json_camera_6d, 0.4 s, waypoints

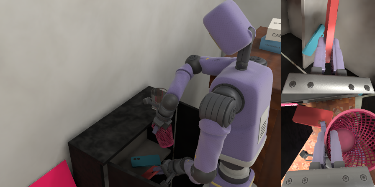R 66 157 1232, -27 70 67, 59 -43 68, 7. L 72 352 1306, -70 30 65, -51 -85 -15, 8. Camera 1584, -1 -85 -52
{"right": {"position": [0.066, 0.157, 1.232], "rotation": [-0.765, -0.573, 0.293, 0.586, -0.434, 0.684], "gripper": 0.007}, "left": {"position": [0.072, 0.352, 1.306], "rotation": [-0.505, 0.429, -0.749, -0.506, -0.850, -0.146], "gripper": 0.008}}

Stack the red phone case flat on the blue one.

{"right": {"position": [0.066, 0.156, 1.232], "rotation": [-0.766, -0.573, 0.292, 0.586, -0.434, 0.684], "gripper": 0.005}, "left": {"position": [0.073, 0.352, 1.306], "rotation": [-0.506, 0.427, -0.749, -0.503, -0.852, -0.146], "gripper": 0.000}}
